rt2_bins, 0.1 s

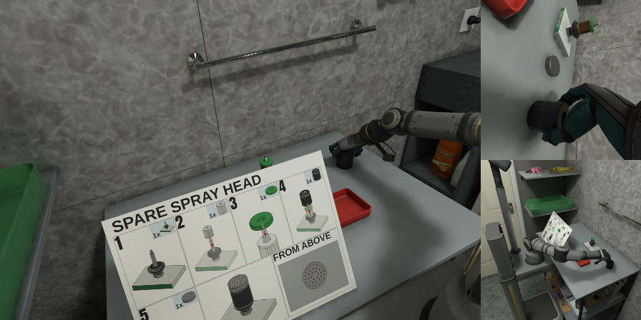R 607 -238 46, 44 -31 -84, 59 81 0, 52, tips 12 6 104, 18 71 105, 3 71 105. Base. Camera 9 337 575, 79 -28 -55, -39 -91 -10

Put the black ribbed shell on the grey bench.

0 128 128 128 128 128 128 63 129 125 128 128 132 128 128 131 128 128 128 128
